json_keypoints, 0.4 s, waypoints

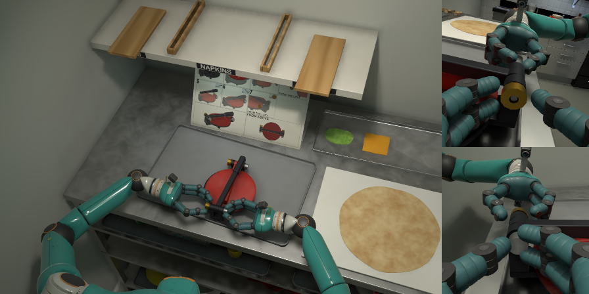R 485 1 72, -4 99 -10, 100 4 0, 6, tips 0 -12 144, 12 10 145, -12 11 146. L 486 81 71, -2 -99 -15, -99 -1 15, 28, tips 0 23 146, 12 -22 147, -12 -22 147. Base. Camera -219 -333 1374, 56 27 -78, 34 -94 -7
{"right": {"points": [490.5, -117.9, 83.2, 472.4, 0.9, 71.6, 498.5, 2.0, 71.6], "thumb": [0.0, -12.4, 144.2], "index": [11.5, 10.3, 145.5], "middle": [-11.5, 11.3, 145.9]}, "left": {"points": [488.3, 199.6, 89.1, 462.8, 80.8, 74.8, 510.2, 81.2, 67.5], "thumb": [0.0, 23.1, 145.7], "index": [11.5, -22.1, 146.7], "middle": [-11.5, -22.0, 147.0]}, "base": [0.0, 0.0, 0.000]}

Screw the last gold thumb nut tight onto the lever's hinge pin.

{"right": {"points": [492.7, -116.1, 84.3, 476.7, 2.6, 71.7, 496.7, 3.6, 71.7], "thumb": [0.0, 8.1, 132.9], "index": [11.5, 4.9, 144.8], "middle": [-11.5, -3.2, 139.0]}, "left": {"points": [488.4, 200.2, 88.9, 472.8, 81.4, 73.2, 500.4, 81.6, 68.9], "thumb": [0.0, 8.7, 141.9], "index": [11.5, -11.2, 143.7], "middle": [-11.5, -9.5, 144.1]}, "base": [0.7, -0.1, 0.000]}
